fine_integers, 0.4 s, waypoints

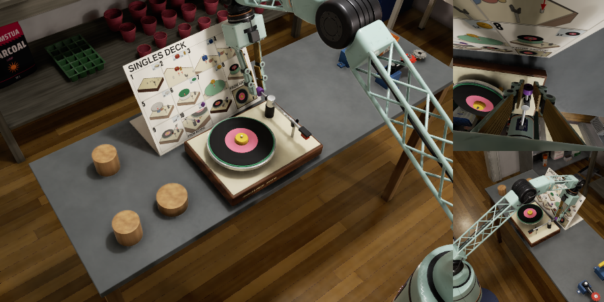R 909 14 138, -43 0 -90, 0 -100 0, 26. Camera 0 806 1207, 52 -38 -76, -58 -81 1
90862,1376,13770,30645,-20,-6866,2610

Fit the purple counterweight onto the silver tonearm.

88070,1260,13866,30650,-23,-6849,1396
